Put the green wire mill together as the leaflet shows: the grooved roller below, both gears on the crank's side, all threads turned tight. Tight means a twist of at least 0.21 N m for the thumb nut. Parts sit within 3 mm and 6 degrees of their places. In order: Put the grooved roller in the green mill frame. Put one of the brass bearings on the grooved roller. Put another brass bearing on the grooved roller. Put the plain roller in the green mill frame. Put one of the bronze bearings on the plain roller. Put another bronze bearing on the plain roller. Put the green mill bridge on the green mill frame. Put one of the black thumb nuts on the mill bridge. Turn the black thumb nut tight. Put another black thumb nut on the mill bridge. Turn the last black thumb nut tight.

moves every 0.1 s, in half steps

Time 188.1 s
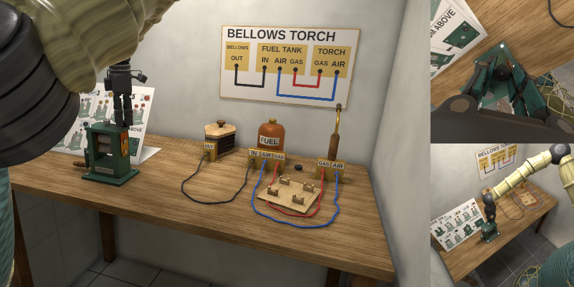C520 R428570493500600500544500410034e504451422

R498500499500454500500
R500500500500464500500
R498502499500466500500
R500500500500466500500
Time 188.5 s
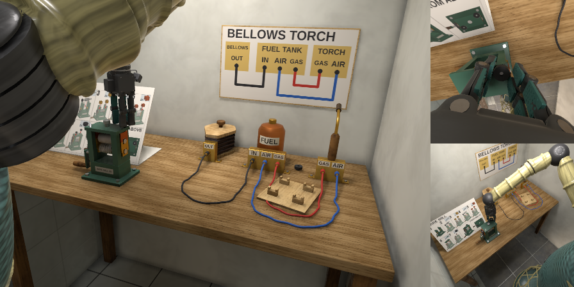C520 R428570492500600500570500428034e508455423

R500498500500464500500
R500500500500464500500
R498500499500466500500
R498500499500466500500
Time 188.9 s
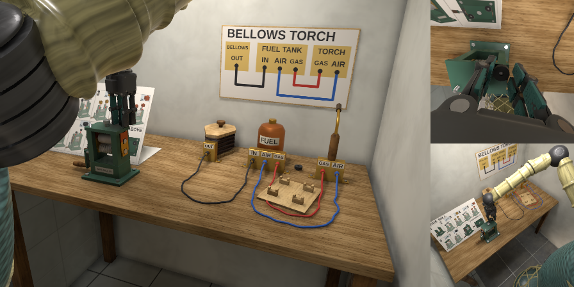C520 R428570492500600500586500449034e510458423

R500500500500464500500
R500500500500464500500
R499500502500460500500
R498500499500436500500
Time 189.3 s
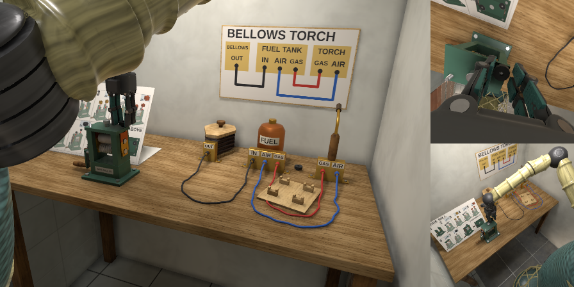C520 R428570493500600500597500476034e512461423

R500500500500410500500
R500500500500398500500
R500502500501396498500
R500500500501396498500
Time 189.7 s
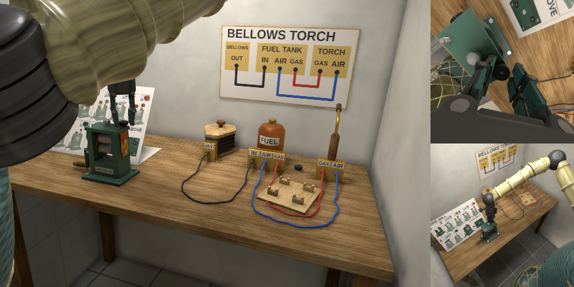C520 R428570493500600500588500547034e516468424

R498500499500394500500e520538502
R498500499500394500500
R500500500500396500500
R500498500500396500500
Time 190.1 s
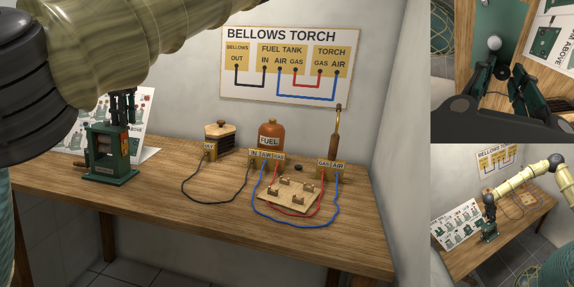C520 R428570493500600500528500596034e520475424

R498500499500396500500
R498500499500396500500
R500502500501398498500
R500502500500402500500
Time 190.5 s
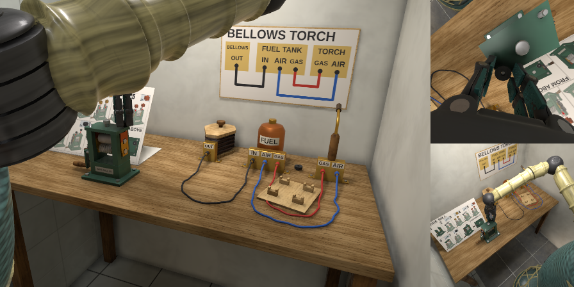C520 R428570492500600500452500588034e522480424

R500500500500408500500e508526502
R500498500500418500500
R498500499500438500500
R498500499501460498500
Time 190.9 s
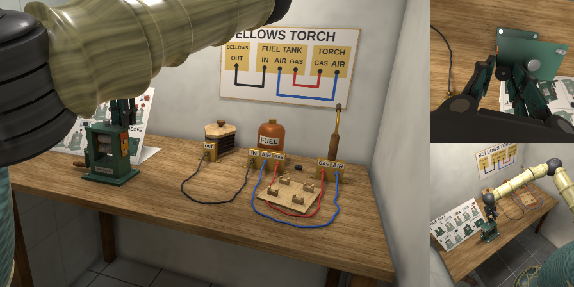C520 R428570493499600500411499545034e524484425

R498500499501480498500
hold
hold
R500500500500524500485
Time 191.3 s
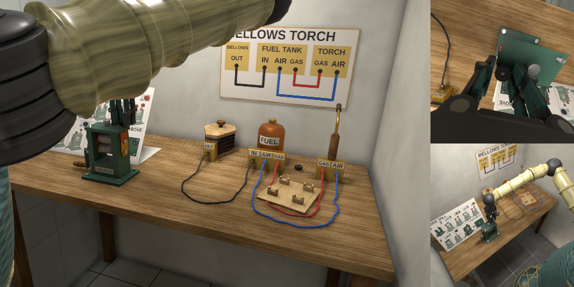C520 R428570492500600500407500537034e524484425

R499498502500550500500
R499498502500574500500
R501498498500592500500
R501498498499602502500e494482499
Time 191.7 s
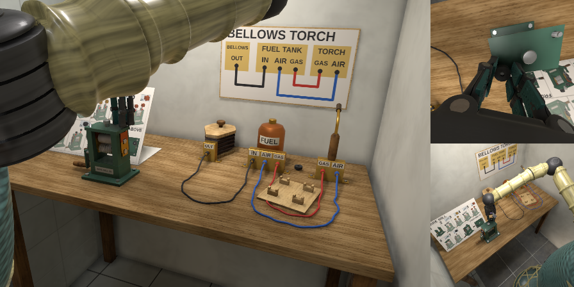C520 R428570493500600500437500578027e522481425

R501498498499606502500
R501498498500606500490
R501498498500606500500
R501498498500606500500
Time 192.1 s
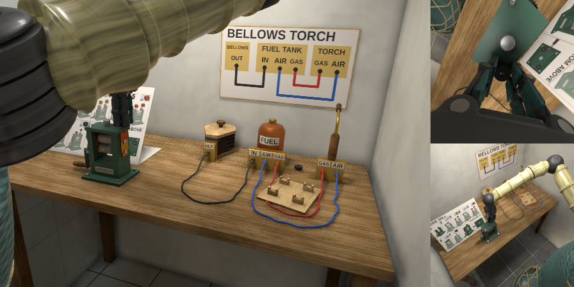C520 R428570493500600500512500599027e521476424

R501498498498606499500
R501498498498606499500
R501498498500606500500e488476497
R501498498500590500500
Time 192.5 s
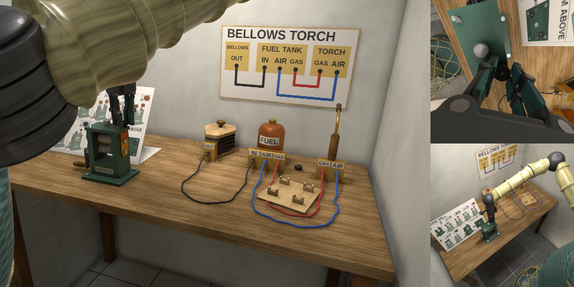C520 R428570493500600500580500561027e518470424

R503498499499558502500
R503498499499532502500
R501498498500524500500
R500500500500496500500
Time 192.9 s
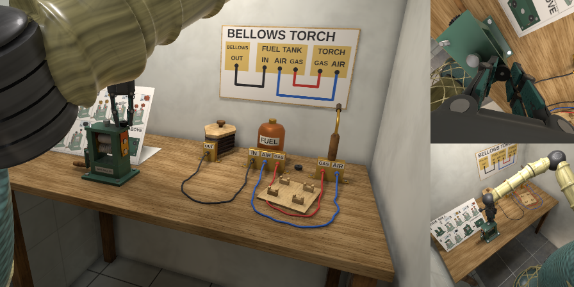C520 R428570493500600500595500532027e516467424

hold
hold
hold
hold
R500500500500514500500
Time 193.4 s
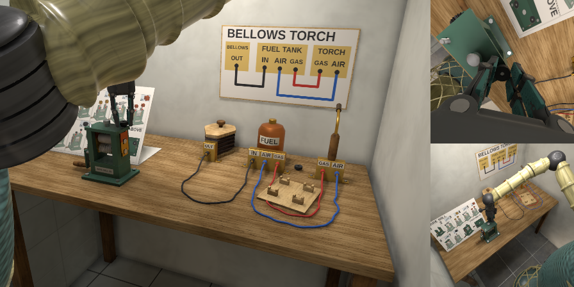C520 R428570493500600500593500538027e516468424

R500500500500526500500
R500500500500520500500
hold
hold
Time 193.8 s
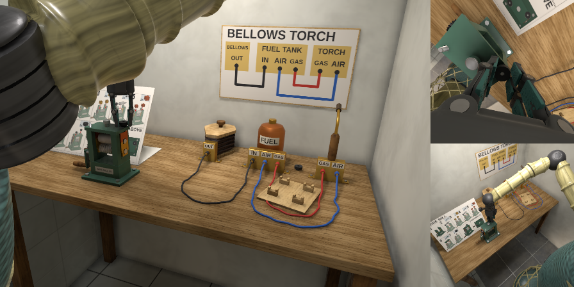C520 R428570493500600500597500525027e515467424

R500500500500512500500
R500500500500522500500
R500500500500516500500
hold
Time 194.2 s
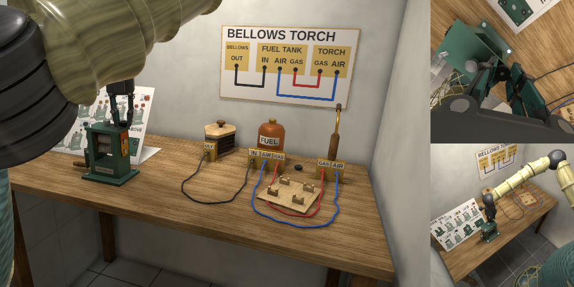C520 R428570493500600500599500515027e515466424

hold
R500500500500512500500
R500500500500522500500
R500500500500516500500
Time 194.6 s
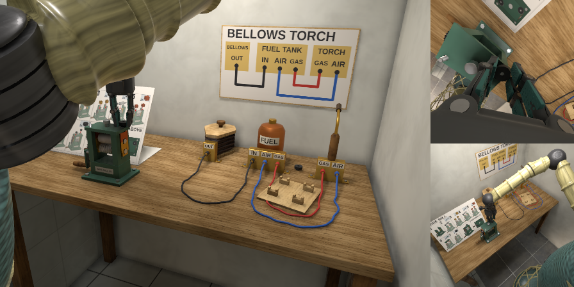C520 R428570493501600500600499507027e514465424

hold
hold
R500500500502512501500
R500500500502520501500
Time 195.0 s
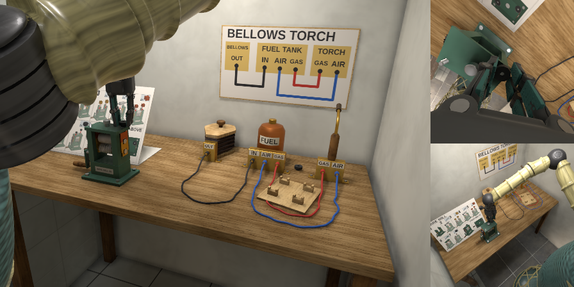C520 R428570493501600500600499501027e514464424

R500500500500514500500
hold
hold
R500500500499510502500
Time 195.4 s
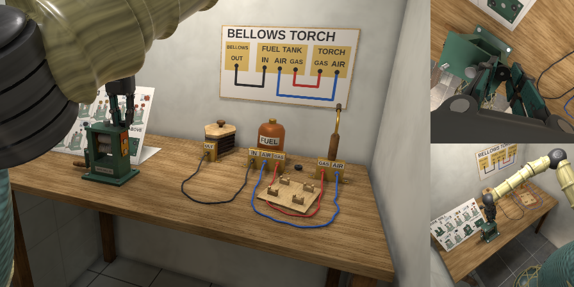C520 R428570493501600500600499495027e513464424

R500500500499520502500
R500500500502514501500
R500500500502506501500
hold
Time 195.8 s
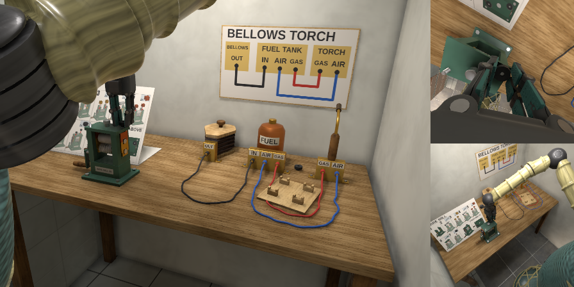C520 R428570493500600500599500485027e513463424

hold
R500500500500524500500
R500500500500548500500
R500500500500560500500
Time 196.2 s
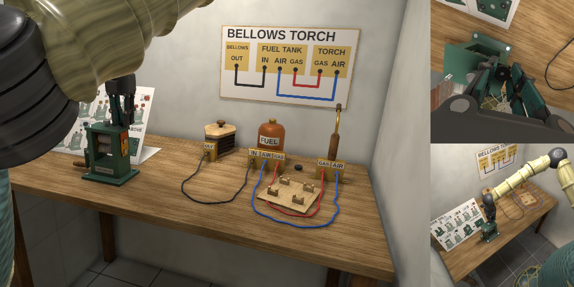C520 R428570493500600500595500469027e512461423

R500500500500564500500
R500500500500476500500
hold
hold
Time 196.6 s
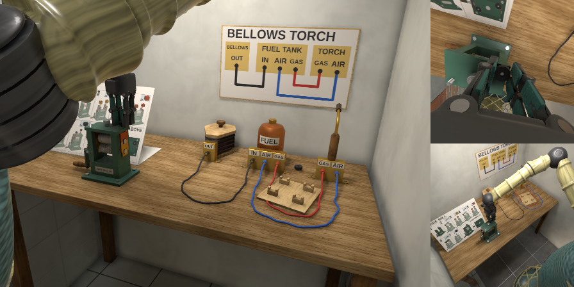C520 R428570493500600500594500466027e511461423

hold
hold
R498500499500514500500
R498500499500530500500
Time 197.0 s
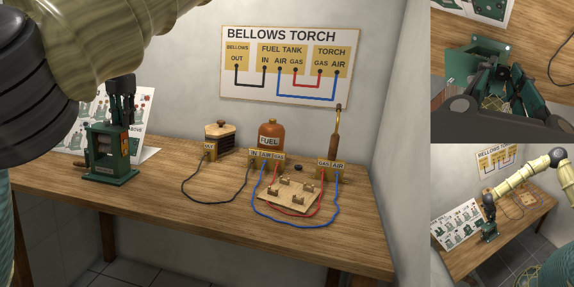C520 R428570493500600500593500463027e511461423

R498500499500536500500
R500500500500532500500
R500500500500520500500
hold
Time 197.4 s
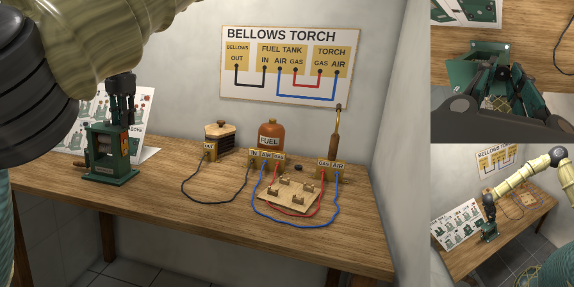C520 R428570493500600500584500447027e510459423

hold
R500500500500504500510
R500500500500504500507
hold
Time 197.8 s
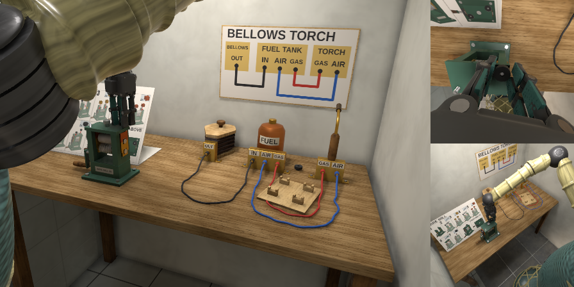C520 R428570493500600500584500445035e510459423

hold
R498494499
R500470500
R506442501500496500505
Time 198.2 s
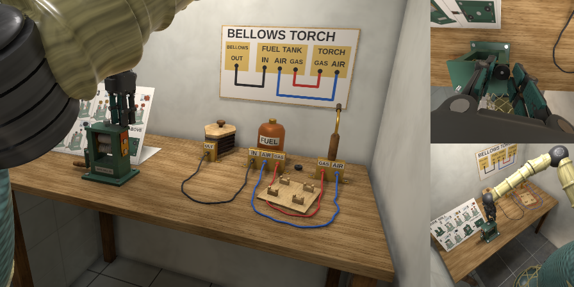C520 R428568493500600500583500445034e510457422

R535420505500486500500
R569412509500478500511
R595420513500472500500
R610432515498466499500
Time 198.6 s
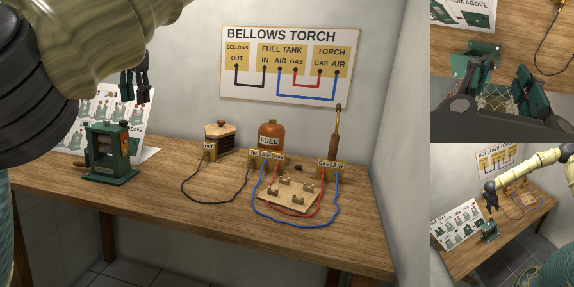C520 R441550495500600500591500458050e520453412

R616440517498462499500
R618448518500460500500
R621456517501458498500
R625460517499454497500
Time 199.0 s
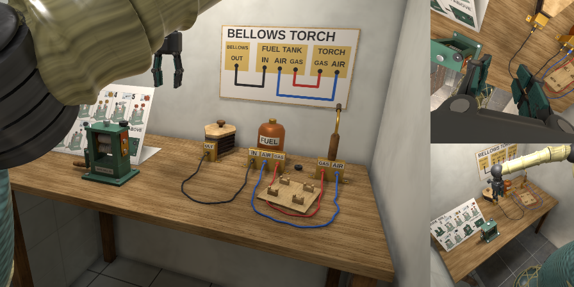C520 R467538498500600500599500487050e534456401

R625466517499452497500
R625474517498450499500
R627480518498448499500
R629486519501448498500
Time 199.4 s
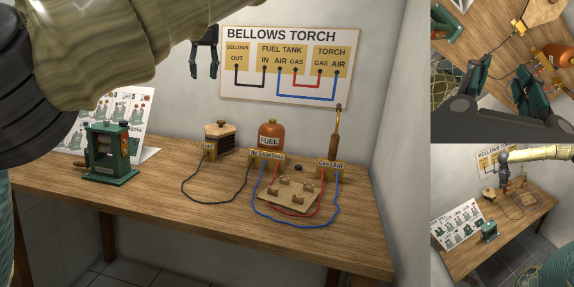C520 R495532502500600500597501525050e543463393

R629494519501448498500e534538479
R628502517501446498500
R627512518501446498500
R627520518499446497500
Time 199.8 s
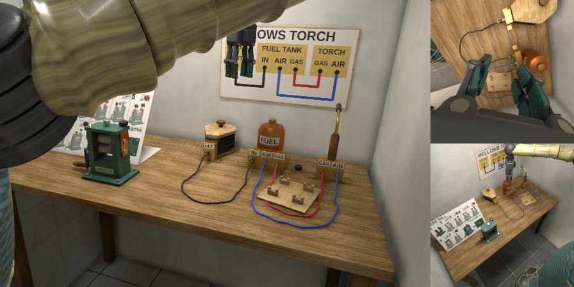C520 R523532507499600500579500561050e550471389

R624530519499446497500
R620542519501446498500
R613556517501448498500
R607568516501450498500
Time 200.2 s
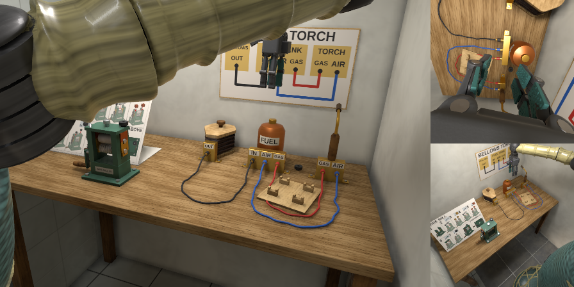C520 R550541510499600500549501587050e553480390

R598582515501452498500
R588594513501454498500
R573606511501456498500
R559616510502458497500
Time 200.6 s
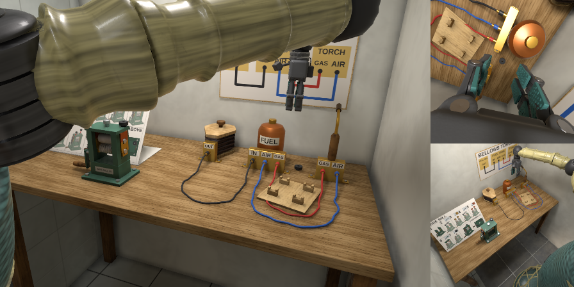C520 R570561513499600500516501599050e553492395

R546622509502462497500
R533624508501466498500
R520624505501470498500
R511620505501476498500
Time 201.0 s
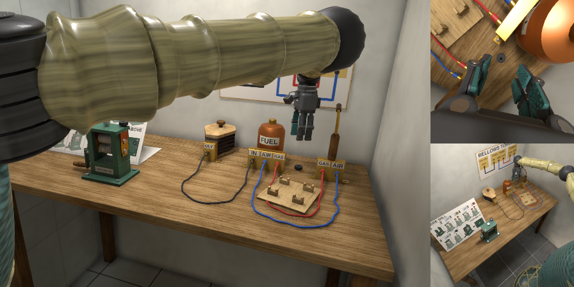C520 R579588515499600500489500599050e552506400

R505598503501486498500
R499570502501494498500
R495534501
hold
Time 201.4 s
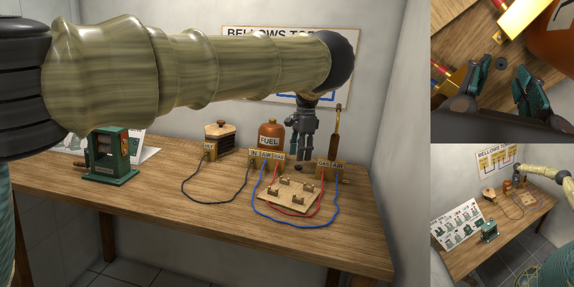C520 R580604515500600500483500598050e551514402

R497498501
hold
hold
hold
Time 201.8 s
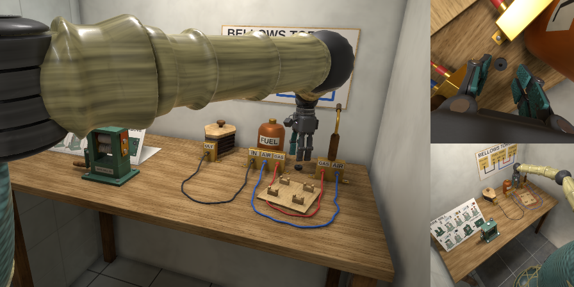C520 R580604515500600500483500598050e551514402

hold
hold
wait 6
R498520499
R499540497500498500500
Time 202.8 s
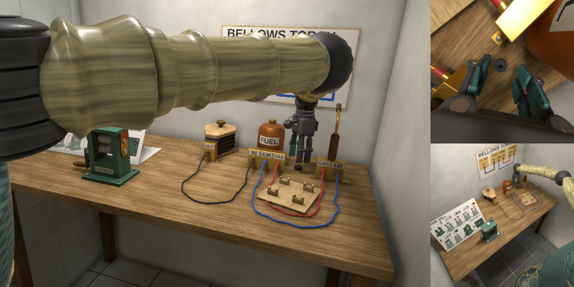C520 R580607515500600500482500598050e550515403

R499546497
R501538498
R498522499
hold
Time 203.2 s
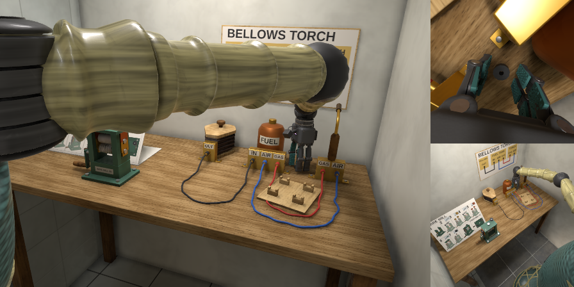C520 R580614515500600500482500598050e550519404

hold
R498498499500500500469
hold
hold
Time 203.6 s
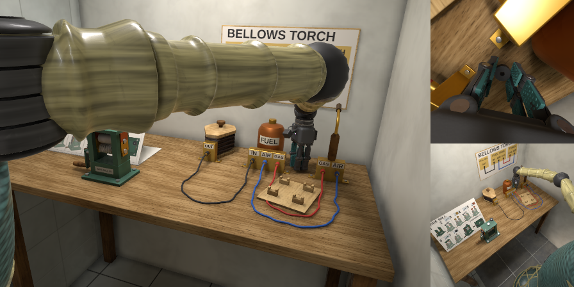C520 R580614515500600500482500598027e550519404

hold
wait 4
R497496501
hold
hold
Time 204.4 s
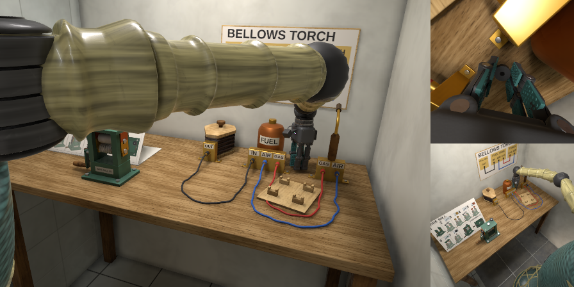C520 R580613515500600500482500598027e550519404

hold
hold
R498498499
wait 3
R498470499
R498440499
R498418499
